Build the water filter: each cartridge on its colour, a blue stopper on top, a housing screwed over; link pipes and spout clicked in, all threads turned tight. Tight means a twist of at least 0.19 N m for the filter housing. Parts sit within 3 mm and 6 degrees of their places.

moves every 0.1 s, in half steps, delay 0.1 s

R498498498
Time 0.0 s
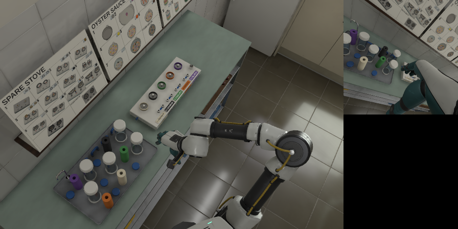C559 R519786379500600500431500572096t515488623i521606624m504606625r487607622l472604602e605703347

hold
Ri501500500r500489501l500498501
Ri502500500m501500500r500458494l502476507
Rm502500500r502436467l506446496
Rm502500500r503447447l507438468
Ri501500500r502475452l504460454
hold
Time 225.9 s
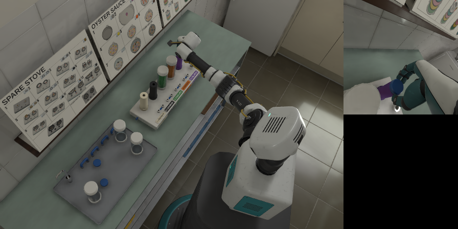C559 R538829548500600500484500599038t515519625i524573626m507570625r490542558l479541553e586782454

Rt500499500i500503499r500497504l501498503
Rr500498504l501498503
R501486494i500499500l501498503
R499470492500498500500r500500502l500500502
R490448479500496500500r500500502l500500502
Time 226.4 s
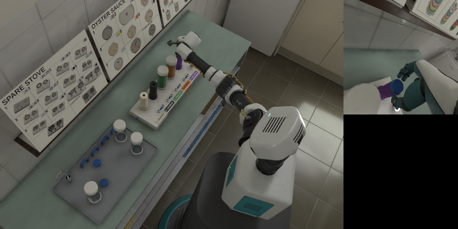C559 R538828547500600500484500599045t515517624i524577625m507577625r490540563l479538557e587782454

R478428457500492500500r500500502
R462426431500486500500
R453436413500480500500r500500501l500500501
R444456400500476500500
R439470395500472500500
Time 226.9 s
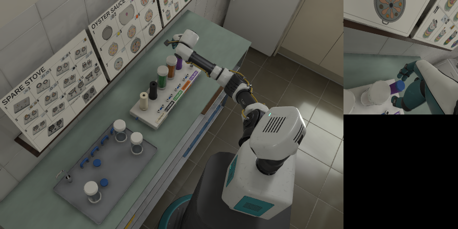C559 R530813534500600501473499596045t515517624i524577625m507577625r490540565l479538559e596780456

R437480393498468500500
R437486393498466500500
R437490391498464500500
R435494391498464500500
R437496393498462500500
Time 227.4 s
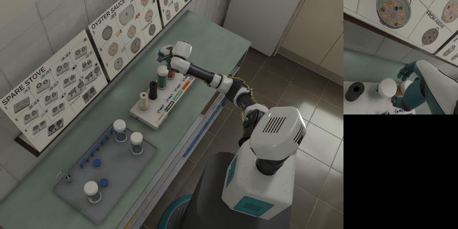C559 R515809508500600501448499585045t515517624i524577625m507577625r490540566l479539559e598785453

R437500393498462500500
R437504395500462500500
R437510395500462500500
R437516395500460500500
R440520397500460500500
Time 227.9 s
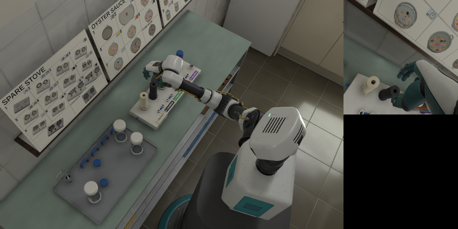C559 R499811482500600501423499564045t515517624i524577625m507577625r490540566l479539559e586798441

R440524397500460500500
R439526395500460500500
R440526397500462500500
R442526398498460500500
R442526398498458500500
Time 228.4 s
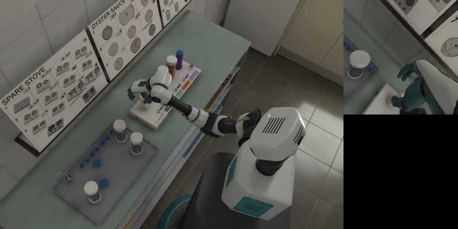C559 R484818456500600501406500534045t515517624i524577625m507577625r490540566l479539559e571808422

R443524402500460500500
R443518402500466500500
R445508402500474500500
R453500413500484502500
R464498433500492502500
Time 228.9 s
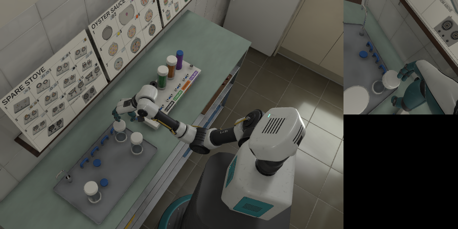C559 R469823433500600500400500506045t515517624i524577625m507577625r490540566l479539559e558809402

R479498459
hold
hold
R502496500
hold
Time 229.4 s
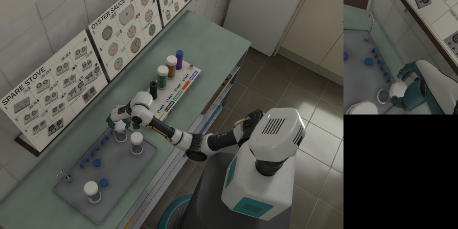C559 R465823426499600500400499504045t515517624i524577625m507577625r490540566l479539559e553808394

B500500501
B499505510
B496514527
B494524545
B492530557
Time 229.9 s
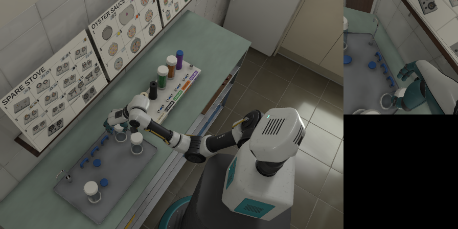C559 R461824417499600499400499499045t515517624i524577625m507577625r490540566l479539559e551808390

B492533562
B492531558
B494525548
B496515530
hold
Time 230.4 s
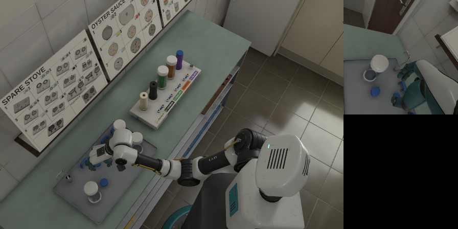C559 R449823373500600501402500480045t515517624i524577625m507577625r490540566l479539559e542808366

hold
hold
hold
hold
hold
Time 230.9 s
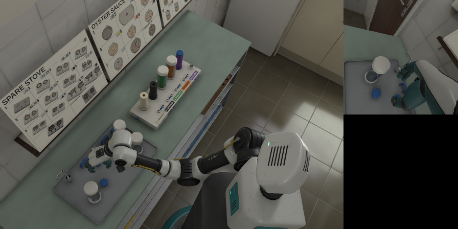C559 R448824374500600500402499479045t515517624i524577625m507577625r490540566l479539559e542808365

hold
hold
hold
R502512498
R501528496
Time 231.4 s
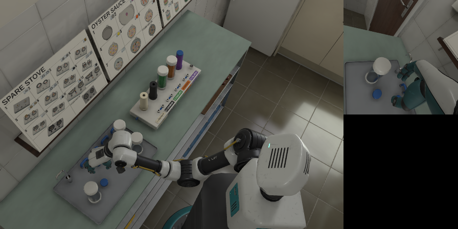C559 R448823373499600500402499479045t515517624i524577625m507577625r490540566l479539559e542808364

R501552492
R499568494
R501580494
R499582496500500500500
R502580498
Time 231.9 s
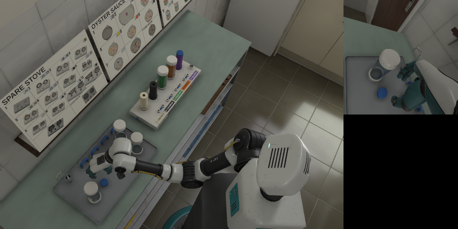C559 R448839372500600500402500479045t515517624i524577625m507577625r490540566l479539559e546811364

R502578498
R502580498
R502576498
R502558498
R502538498
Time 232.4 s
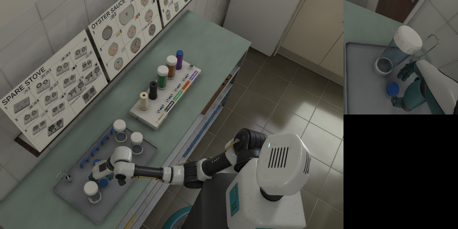C559 R448859372500600500402500479045t515517624i524577625m507577625r490540566l479539559e549813364

R502520498
R504514497
hold
R502500498
hold
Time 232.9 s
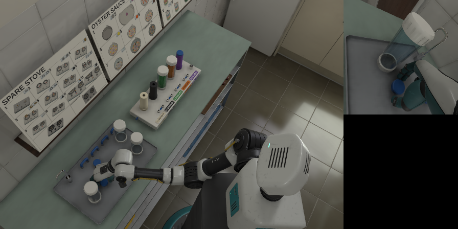C559 R448865372500600500402500479045t515517624i524577625m507577625r490540566l479539559e549813364

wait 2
Rt500510500i500490500m500489500
Rt501504500i500498500m500498500
Rt500504500i500496500m500497500
Ri500499500m500499500
Rt500505499i500496499m499495499
Rt501509498i499494499m499494499r500500497l501501498
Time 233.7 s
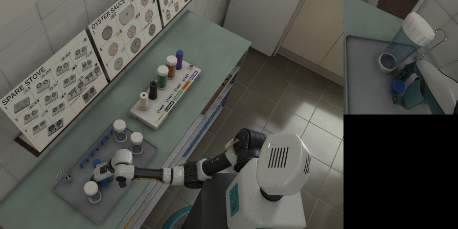C559 R448865372500600500402500479036t515522625i524572625m507573625r490540566l479539559e549813364

R502488500
R505472503l501500497
R509448517r500500497l500500497
R519424537t500508499
R528412558r500500497l500500498
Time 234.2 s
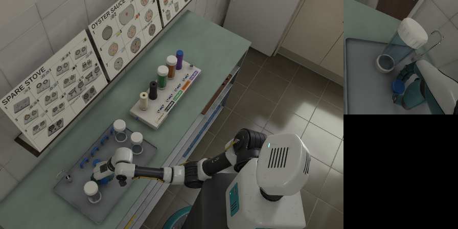C559 R449860373500600500402500479032t515523624i523571625m506570625r491540562l479539556e550813365

R534412571r500500497l500501498
R538416581
R539422585r499501498l500501498
R541428588
R541430588
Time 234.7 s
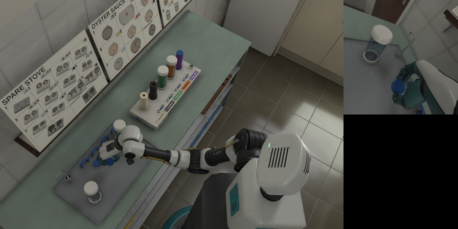C559 R456840391499600500402499479032t515523624i523571625m506570625r490540558l479540553e554814382

R544434590500498498500r500501498l500501499
R544436594500496498500
R545442598500494500500
R548450601500492500500m501497499r500502499l500501499
R548462603500490500500
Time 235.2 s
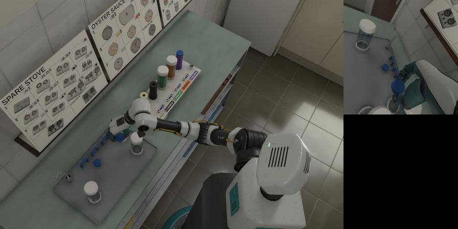C559 R467825415500600500403500476032t515523624i523571625m506570625r490541556l478541552e564804413

R548472603500490500500
R551482607500490500500
R550488605498490500500
R549494607498492500500
R549500609500494500500
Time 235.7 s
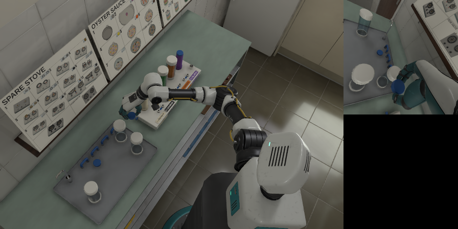C559 R479819441500600500405500468032t515523624i523571625m507570625r490543556l478542551e581775440

R549504607
R549506607
R549504607
R551504607500498500500
R550504601500496500500
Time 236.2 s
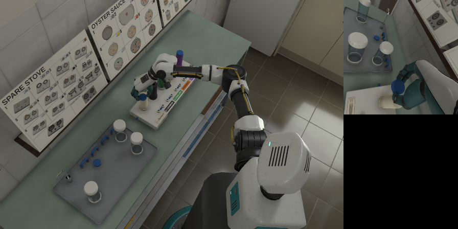C559 R491820469500600500406500466032t515523624i523571625m507570625r490543556l478542551e584755447

R547504595500494500500
R540506580
R530510556502496498500
R520512531
R510506510502498498500
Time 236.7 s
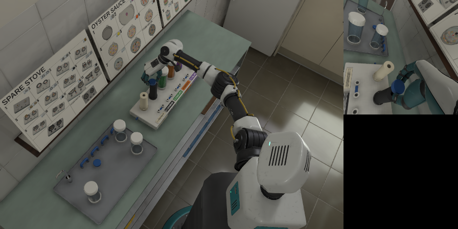C559 R501823492499600500407499463032t515523624i523571625m507570625r490543556l478542551e575764444

hold
hold
hold
hold
hold
R503494491
